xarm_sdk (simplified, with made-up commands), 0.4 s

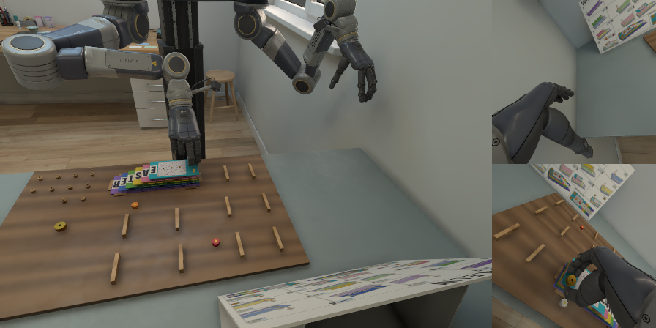R 434 -141 873, -1 -1 -100, 99 -16 0, 26, tips 15 26 124, 24 68 126, 6 68 126, -10 41 59, -21 39 54. L 495 337 1032, 4 1 -100, -99 -10 -4, 96, tips 15 12 123, 21 -106 124, 4 -106 125, -13 -107 122, -28 -104 102. Base. Camera 1000 -305 1311, -67 41 -62, 47 88 8
right.set_servo_cartesian([433.7, -140.5, 873.3, -179.7, 0.4, 80.5])
right.set_gripper_position(234)
right.move_thumb(15.5, 26.3, 124.3)
right.move_index(23.8, 67.7, 125.7)
right.move_middle(6.3, 67.7, 125.7)
right.move_ring(-10.3, 41.5, 59.3)
right.move_little(-21.4, 39.4, 53.9)
left.set_servo_cartesian([495.2, 337.3, 1032.2, -177.8, 0.2, -84.0])
left.set_gripper_position(850)
left.move_thumb(15.1, 12.0, 123.1)
left.move_index(21.1, -105.7, 124.2)
left.move_middle(4.0, -106.2, 125.3)
left.move_ring(-12.5, -106.9, 121.6)
left.move_little(-28.1, -104.4, 102.2)
base.move(0.0, 0.0, 0.0)

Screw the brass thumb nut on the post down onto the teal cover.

right.set_servo_cartesian([433.1, -142.5, 873.5, -179.7, 0.2, 122.1])
right.set_gripper_position(238)
right.move_thumb(15.5, 26.2, 124.3)
right.move_index(23.4, 67.3, 125.7)
right.move_middle(6.3, 67.6, 125.7)
right.move_ring(-10.3, 40.5, 65.1)
right.move_little(-21.4, 39.6, 58.9)
left.set_servo_cartesian([494.8, 336.5, 1032.7, -177.8, 0.3, -84.0])
left.move_thumb(15.0, 12.0, 123.1)
base.move(0.1, 0.2, 0.0)
